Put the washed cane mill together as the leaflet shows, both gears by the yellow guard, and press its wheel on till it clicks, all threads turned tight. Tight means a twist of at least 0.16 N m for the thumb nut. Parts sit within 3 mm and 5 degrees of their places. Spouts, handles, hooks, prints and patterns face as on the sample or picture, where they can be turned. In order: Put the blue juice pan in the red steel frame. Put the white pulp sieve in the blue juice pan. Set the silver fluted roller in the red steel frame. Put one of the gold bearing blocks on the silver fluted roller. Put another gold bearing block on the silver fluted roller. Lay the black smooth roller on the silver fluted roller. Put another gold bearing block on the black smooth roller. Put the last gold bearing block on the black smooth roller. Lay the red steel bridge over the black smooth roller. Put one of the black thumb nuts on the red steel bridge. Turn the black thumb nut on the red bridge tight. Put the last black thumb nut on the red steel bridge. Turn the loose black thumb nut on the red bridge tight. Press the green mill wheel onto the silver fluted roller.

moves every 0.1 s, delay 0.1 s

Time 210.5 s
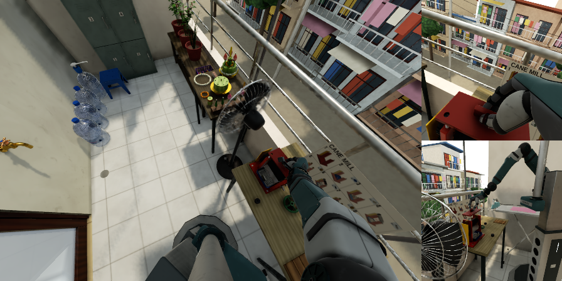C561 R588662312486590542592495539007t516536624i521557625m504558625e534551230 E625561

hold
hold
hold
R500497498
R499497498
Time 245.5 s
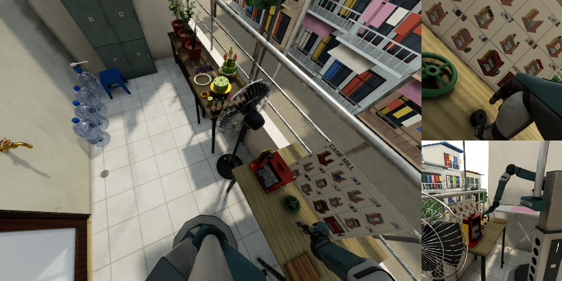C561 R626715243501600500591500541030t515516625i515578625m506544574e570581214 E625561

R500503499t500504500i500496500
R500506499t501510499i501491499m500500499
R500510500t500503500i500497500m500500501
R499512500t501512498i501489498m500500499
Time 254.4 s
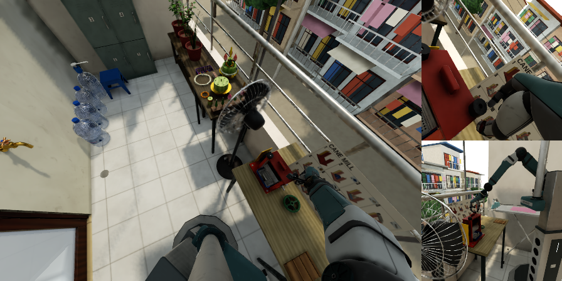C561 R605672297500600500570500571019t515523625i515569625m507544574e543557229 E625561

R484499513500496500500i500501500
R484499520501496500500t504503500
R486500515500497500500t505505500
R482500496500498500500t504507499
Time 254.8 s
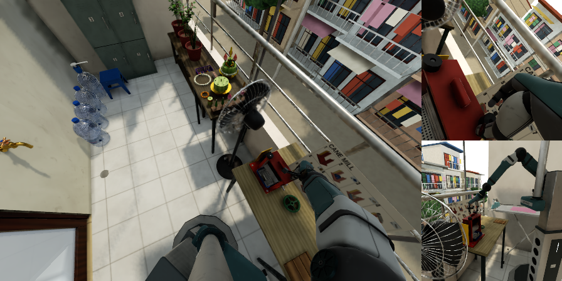C561 R599672303500600500566500575021t515521625i515570625m507544574e541558231 E625561

R487500481500500500500t501504499
R504499483501503500500t499500499
R516500485500504500500t499499500
R516501479500505500500
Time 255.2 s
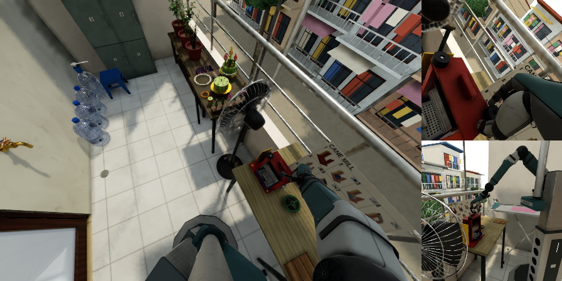C561 R599672296500600500568500573020t516524624i515573626m507544574e541555228 E625561

R514500485500504500500i500496500
R518499506i500496500
R513500519499499500500
R496502516499497500500i499500500
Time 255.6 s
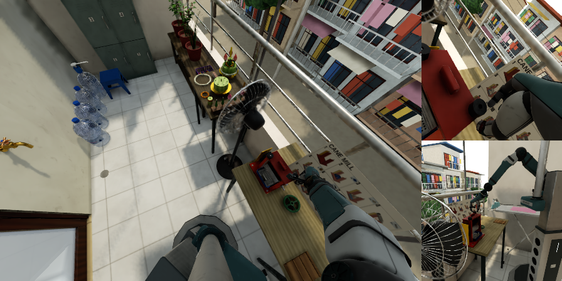C561 R605672297500600500570500571019t515523624i515570625m507544574e543557229 E625561

R484500513500496500500i500501500
R484499520501496500500
R486500516501497500500t505505500
R482501496
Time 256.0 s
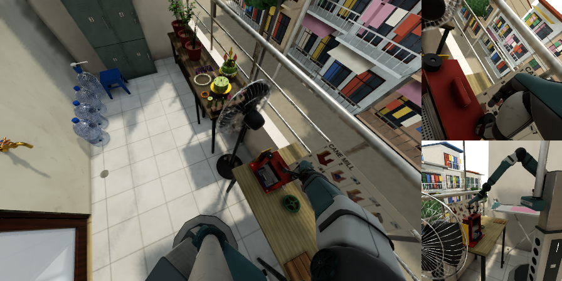C561 R599672303500600500566500575021t515521625i515571625m507544574e541558231 E625561

R487500481500500500500
R504498483500502500500t500501500
R516500485500504500500t499500500
R515502480500505500500t499499500
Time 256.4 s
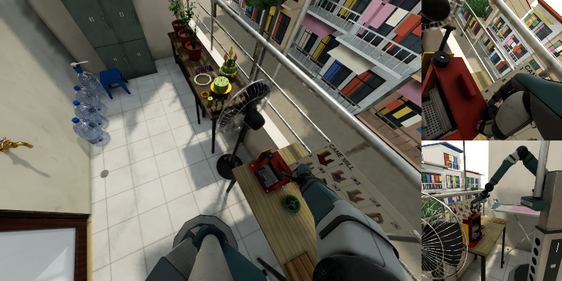C561 R599672296500600500568500573020t516524625i516573626m507544574e541555228 E625561

R514500484500504500500i499496500
R518499505i500496499
R513501519500499500500
R496502516499497500500
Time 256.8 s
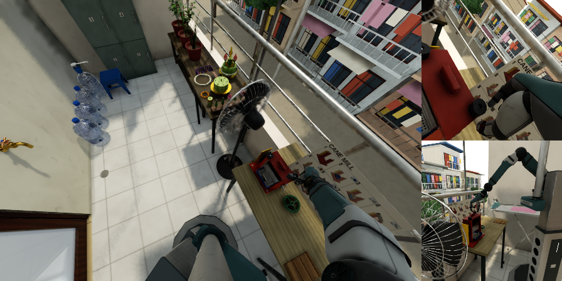C561 R605672297500600500570500571019t515523625i515570625m507544574e544557229 E625561

R484499513500496500500i500501501
R484499520501496500500
R486500515500497500500t505505499
R482500495t504508499
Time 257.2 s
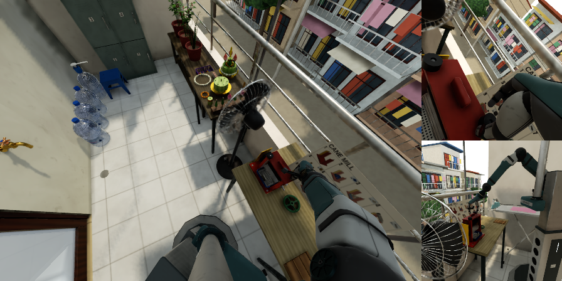C561 R599672303500600500566500575022t515520625i515571626m507544574e541558232 E625561

R487500481501501500500
R504499483501503500500t499500500
R516500485500504500500
R516501480499504500500
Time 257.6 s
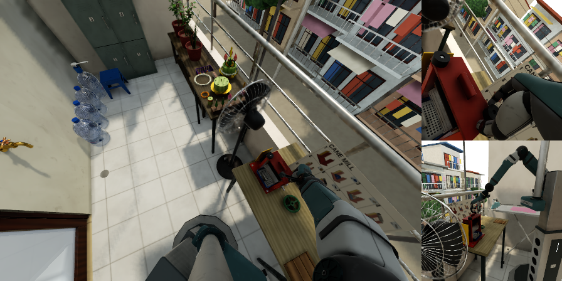C561 R599672296500600500568499573020t516524624i516573626m507544574e541555228 E625561

R508500479499504500500i500496499
R502500487500502500500
Ri500496498
R501500500i500498499
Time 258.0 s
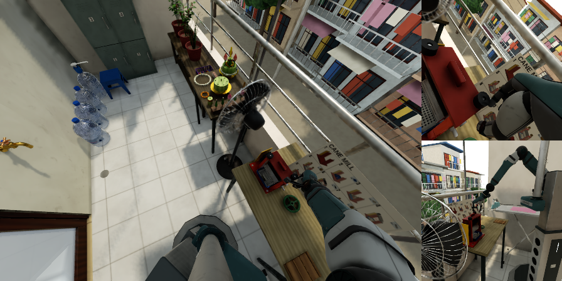C561 R601672291500600500571500571018t515524624i515570625m507544574e542554227 E625561

hold
Ri500501501
R502500502
R511501512
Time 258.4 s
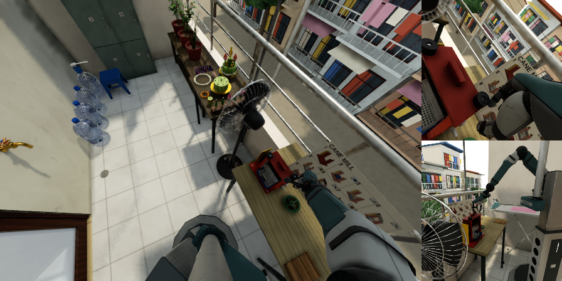C561 R602672292500600500571500571019t515523624i515570625m507544574e542554227 E625561

R517501521
R504500519500498500500
R487500514500496500500
R482499517500496500500
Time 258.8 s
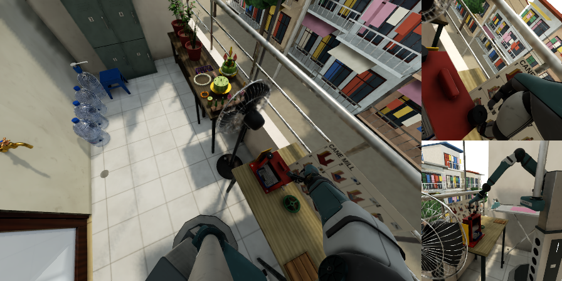C561 R603673299500600500569500573022t510520624i515570626m507544574e543558230 E625561

R485499521500496500500t506503500
R484500506t505506500
R482500486t505508500
R495499481501502499500t501503500
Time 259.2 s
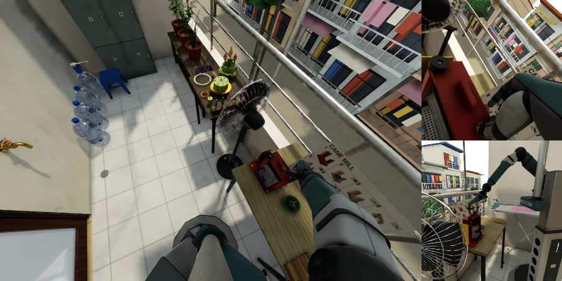C561 R596673300500600499566501575019t516523624i515570626m507544574e540556230 E625561

R512499485501504500500t499500500
R517501483500504500500
R515502478499504500500
R518500491
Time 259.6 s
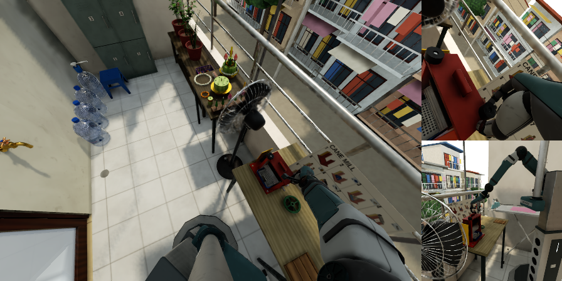C561 R601672294501600500569499572021t516524624i517575626m507544574e542555227 E625561

R520500510i498494499
R506501517500499500500
R488501514500497500500i500499500
R483499516500496500500i501500500
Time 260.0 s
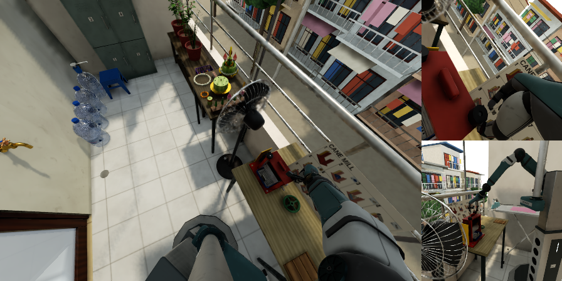C561 R603673299500600500569500573019t508523624i515570625m507544574e542557230 E625561

R485500521500496500500t508500500
R488500510t515501501
R490499495t520507502i499500500
R496499488500500499500t525509502
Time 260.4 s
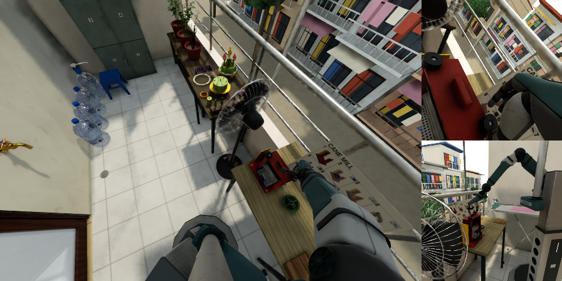C561 R599673302501600499565500576021t496521622i516570625m507544574e540557232 E625561

R501499489498498497500t528506502
R502499494496492495500t527503501
R499499498494487492500t527501500
R496500499493482489500t527501499
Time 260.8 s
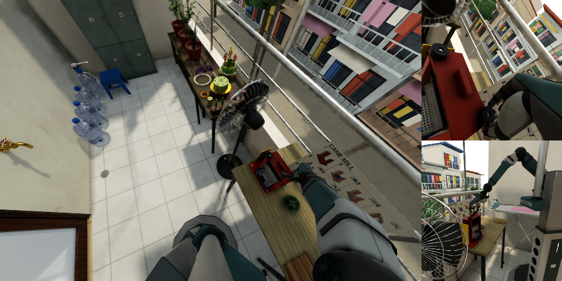C561 R600673299509599494556499583016t509526623i515570625m507544574e541557231 E625561

R494500500492479486500t526501499
R494500500493479485500
R497500499494480484500t504500500
R498502497495480482500t498498501
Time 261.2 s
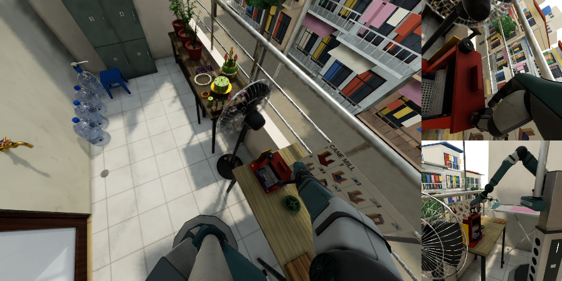C561 R600672299534594491528499596015t534527622i515570625m507544574e540555231 E625561

R498504497496481481500t492496502
R497505497497484482500t493495502
R498506498498487484500t492494502
R498505499499490487500t492496501
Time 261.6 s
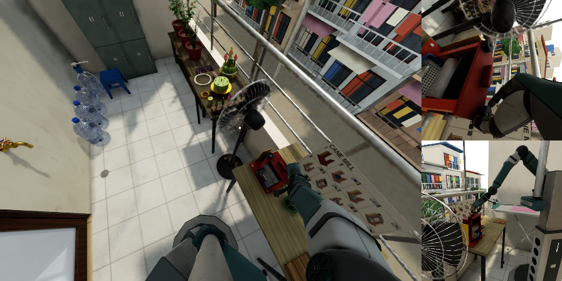C561 R600673298558581498504500600019t525523624i515570625m507544574e539556231 E625561

R498501500500494492500
Rt493500500
R500500499500499499500t495501500
hold
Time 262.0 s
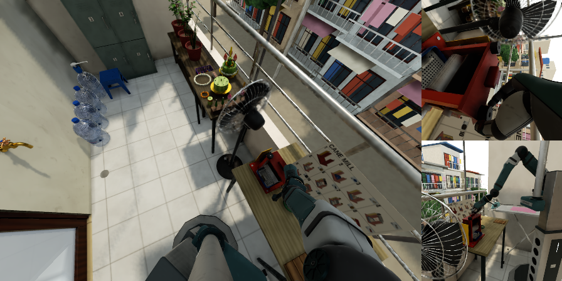C561 R600673298564577501498500600020t516522625i515570625m507544574e539556232 E625561

hold
R499499500t500506500i500495500
Rt500506500
Rt500506500i500494500
R500500500t500501499i500494500
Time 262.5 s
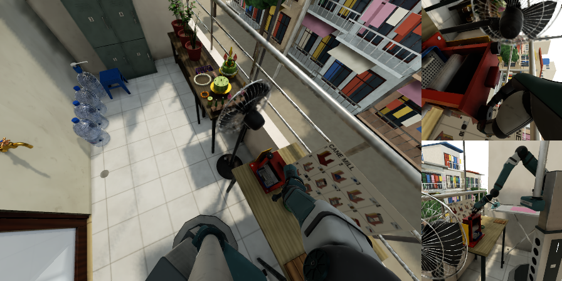C561 R599673298564577501498500600014t515526625i515567626m507544574e539556232 E625561

Rt501515496i502486496m500500499
Rt503529489i505474489m500500497
Rt505540482i507465482
R500500500500502502500m500500497
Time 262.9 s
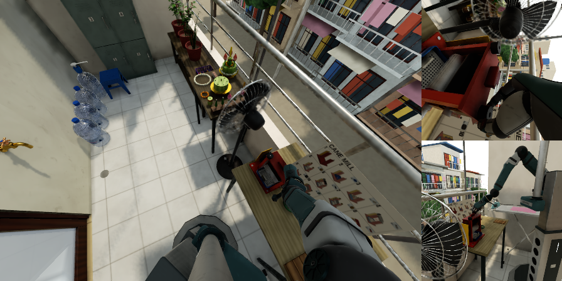C561 R600673298564576501498500600011t516528624i516564625m507544571e539556232 E625561

R500500500500504505500m500500497
R501499500501507510500m500500497
R502498501501510513500m500500497
R503498501502512515500
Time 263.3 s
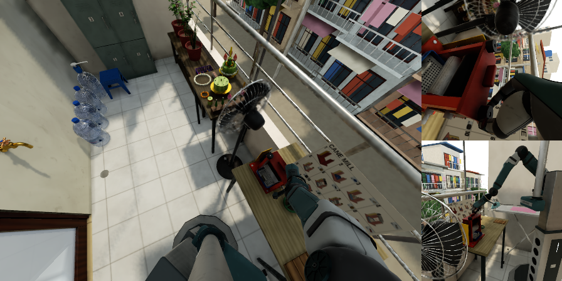C561 R600673298553584496508499600011t513528624i516564625m507544568e539555231 E625561

R503498501502514516500m500500497
R504498500503515515500
R504498499504516514500t510539482m500500497
R504498499505517514500
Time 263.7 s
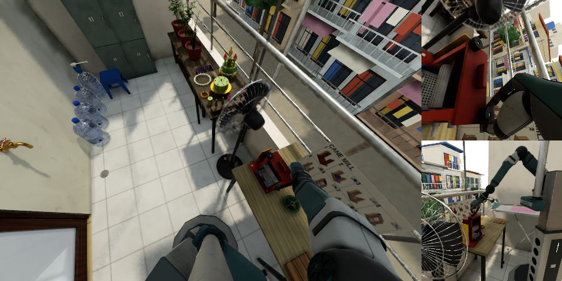C561 R600673299532594491530499595011t509527624i516562625m507544565e540556231 E625561

R505498498505517513500
R505498497505517512500t515540482i505468484m500501499
R505498497506518512500
R505498496507518511500t519540482
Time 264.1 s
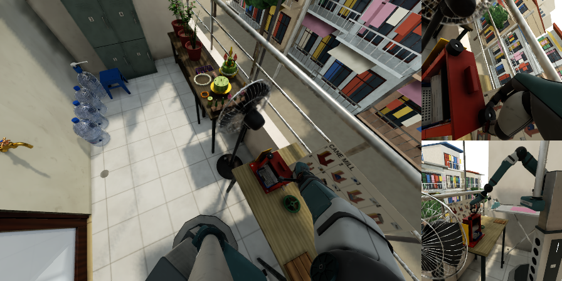C561 R600673299511599494554499584010t505528623i518562624m507545563e541556230 E625561

R504499496507518510500
R504499496508518510500
R504499495508519510500t523540482
R504499494508518509500
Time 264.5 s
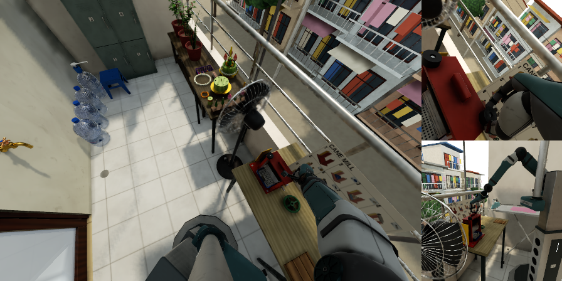C561 R600673299497600505574499567009t502529623i518561625m507545563e542556230 E625561

R504500494508516508500t526539481
R503500495507512505500
R503500495504508504500t528539481i503468483
R503500496502505503500
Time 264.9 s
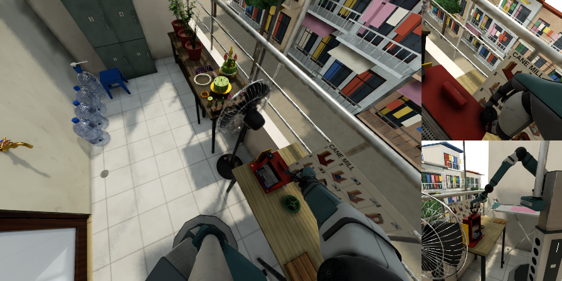C561 R600673298491598516584499554007t502531622i519562625m507545563e542556229 E625561

hold
hold
R503500496501503501500
R503500496503505502500
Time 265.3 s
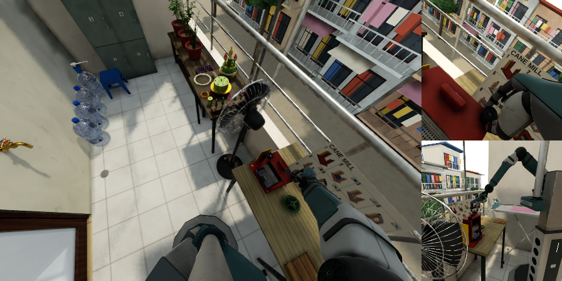C561 R600673298490598517585500552008t502531622i519562625m507545563e542556229 E625561

R503500495506509503500
R503500494509513505500
R503501494511514505500
R503501494511514505500t529537482i504466482
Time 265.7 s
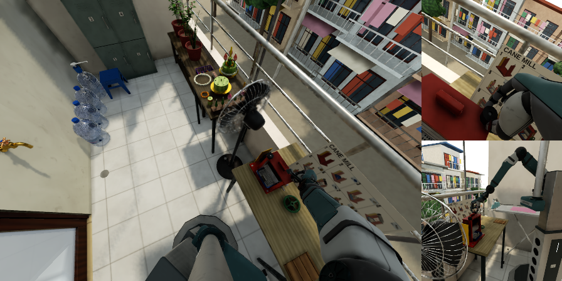C561 R600673298489595530592499539006t500533621i519563625m507545563e543556228 E625561

R503501494508511504500
R503501495505507503500
R503501495503505502500
R503501495502503501500
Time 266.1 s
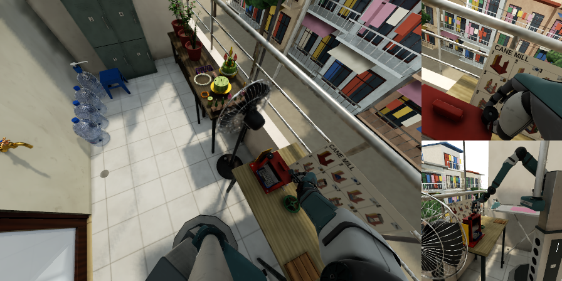C561 R600672298488592538595500530006t499534621i518564626m507545563e543556228 E625561

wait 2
Rt516519495i501480492
Rt500499500i500499500
Rt500498500i500502500
Rt501496501i499504500
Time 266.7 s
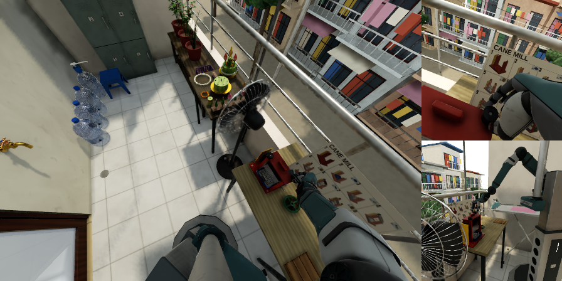C561 R600672298488591539596500529008t497532620i519565626m507545563e543556228 E625561

R503501495t506488502i499511500m500499503
Rt513481503i498516499m500499506
Rt516481502i497510499
R499501500t514488502i497503500m499500506
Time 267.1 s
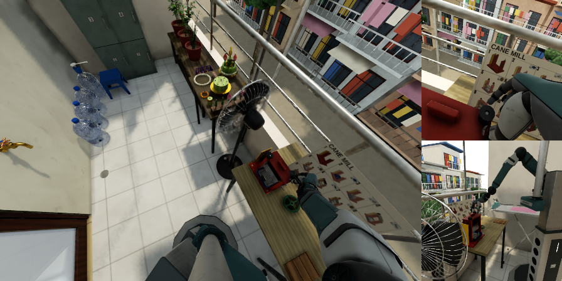C561 R601673298488591539596500529031t510515623i517579625m507544568e543556228 E625561

R499500500t506499501m499500506
Rt501504501i500498500
Rt499505500
Ri500499500
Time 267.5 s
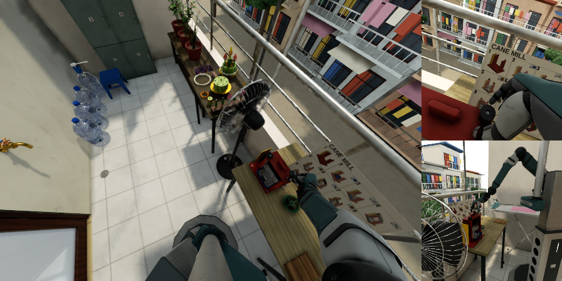C561 R601673298488591539596500529031t515515624i516577626m506544574e543556228 E625561

R500498500
R500494500
R500489499
R500483499
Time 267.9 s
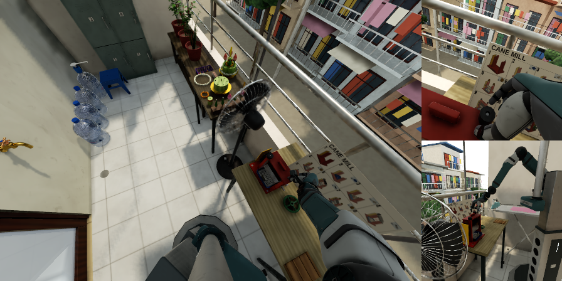C561 R601670297488591539596500529030t515516624i515577626m506544574e542554227 E625561

R500481499
R500486500
R501492500
R500497500
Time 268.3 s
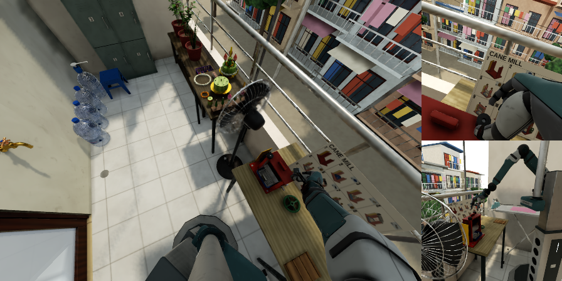C561 R601664297488591539596500529030t515516624i515577626m506544574e540551225 E625561

hold
hold
hold
R499498500499498499500t500504500i500495499
R497496499497495497500
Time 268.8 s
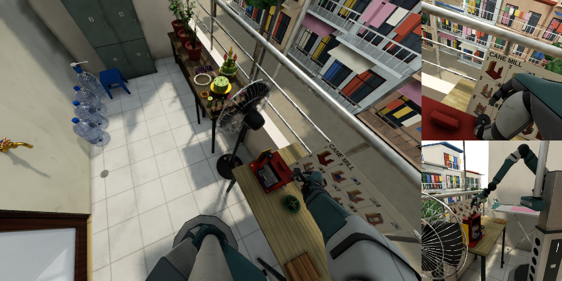C561 R601664297488591539596500529029t515516624i515577626m506544574e539551224 E625561

R495493498495492495500t500504500i500496500
R493491498493489494500t500503500i500497500
R493493498494491495500t501514497i501485497m500500498
R495495499496494497500t500505499i500494499m501500500
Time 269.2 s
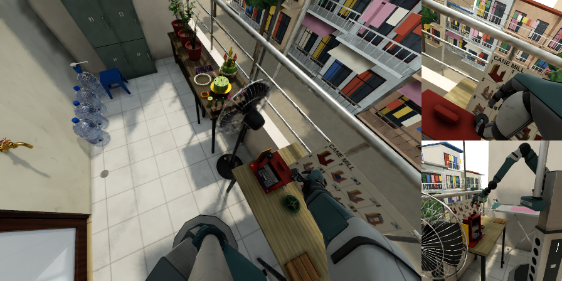C561 R599661296491595530591496541021t515521624i516571625m506544574e537548223 E625561

R498498500498497499500t499498501i499504501m500500501
hold
hold
R499500500500500500500t500498500
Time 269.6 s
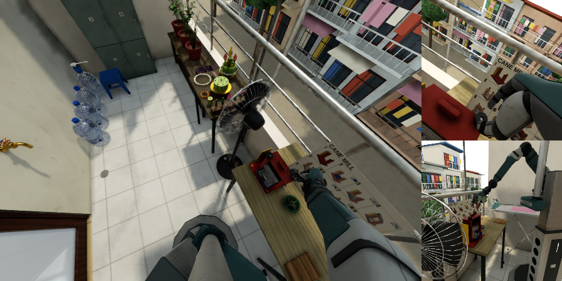C561 R598660296492596527589495545020t515523624i515571625m506544574e537548223 E625561

hold
hold
B504500501
B516500504
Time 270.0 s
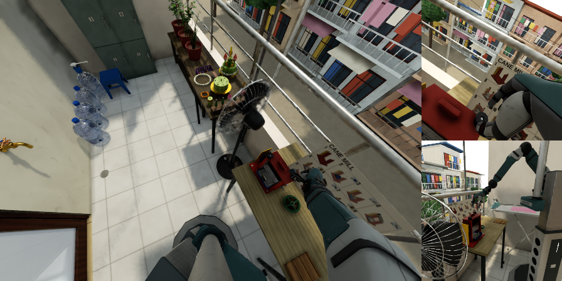C561 R598660296492596527589495545021t515521624i515572626m506544574e537548222 E625561

B531500507
B544500510
B551501512
B552501512
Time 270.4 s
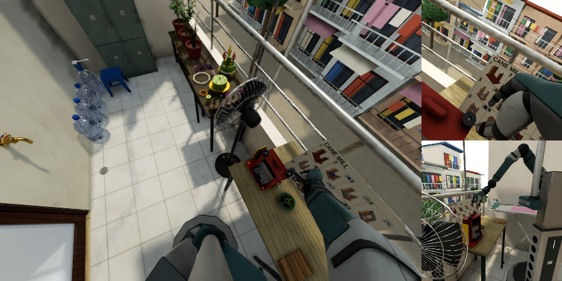C561 R598660296492596527589495545021t515521624i515572626m506544574e539548221 E625561

B545500509
B532500506
B516500504
hold
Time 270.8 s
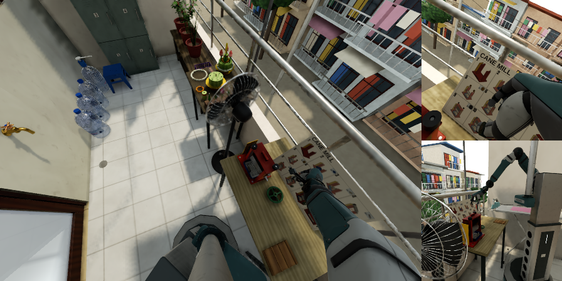C561 R597661296491596528589495545021t515521624i515572626m506544574e536548223 E625561

R498499501
hold
hold
hold
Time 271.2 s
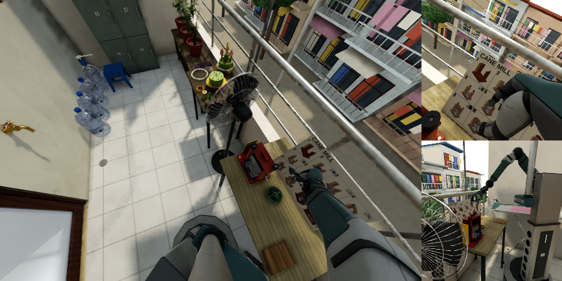C561 R598660296492596527589495545021t515521624i515572626m506544574e536547223 E625561

hold
hold
hold
R499505499499498499500
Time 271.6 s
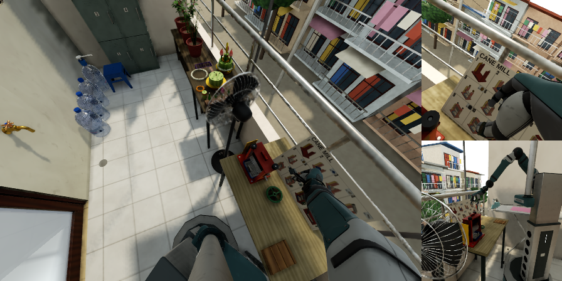C561 R598660296492596527589495545021t515521624i515572626m506544574e536547223 E625561

R498511498497495497500
R497521496494491495500
R495530493492488493500
R493539492490484491500
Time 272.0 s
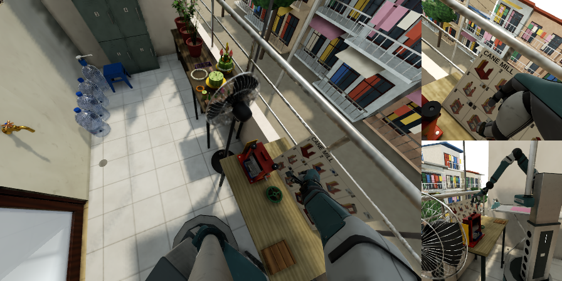C561 R597667294495598520584493553021t515521624i515572626m506544574e539551226 E625561

R492546491488481489500
R491549490487480488500
R491549490487479489500
R491549489487479489500
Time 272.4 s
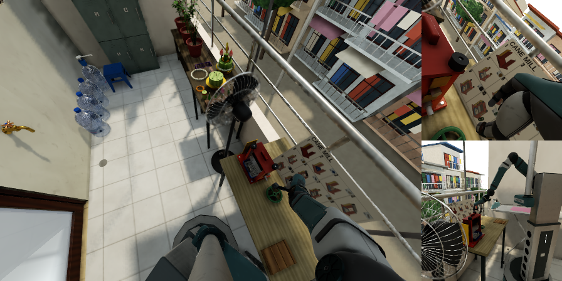C561 R594687290508600503564493576021t515521624i515572626m506544574e545562233 E625561

R491548490488480489500
R493543492491484491500
R494536494494488494500
R496525497496494497500
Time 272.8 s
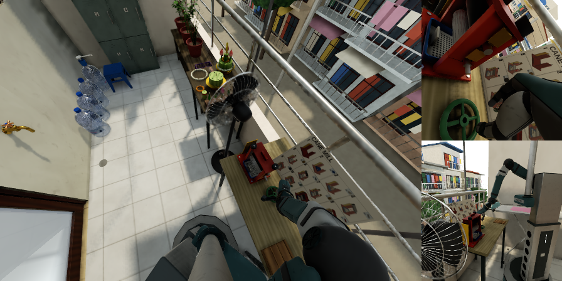C561 R591707285523597491541499591022t515521624i515572626m506544574e549575239 E625561

R499515499499498499500
hold
R500501500
R499500500
